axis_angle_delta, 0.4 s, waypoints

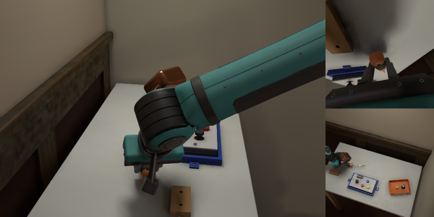R 768 164 35, 36 -47 -80, 83 56 4, 30. Camera 498 747 470, 34 -84 -42, -92 -39 3

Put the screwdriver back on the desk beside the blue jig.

position: -0.3 0.1 -1.9; rotation: -0.64 0.31 0.71 3.7; gripper: 0.0
